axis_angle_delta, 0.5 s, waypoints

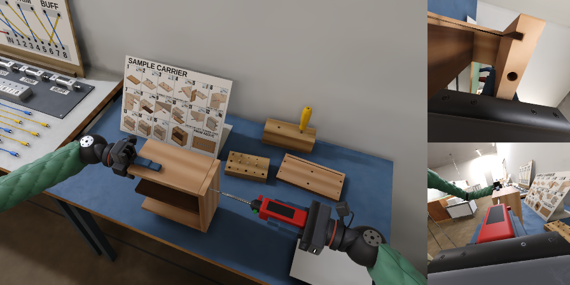R 563 -130 252, 2 100 -2, 100 -2 0, 42. L 570 199 246, 2 -100 1, -1 1 100, 16. Base. Camera 180 -124 931, 60 24 -76, 38 -93 0

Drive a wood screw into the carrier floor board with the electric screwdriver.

right position: 0.1 1.4 0.0; rotation: 0.94 0.32 0.14 0.1; gripper: 3.2
left position: 0.0 0.0 -0.2; rotation: 0.59 0.80 0.10 0.8; gripper: 0.0
base: 0.0 0.0 0.0
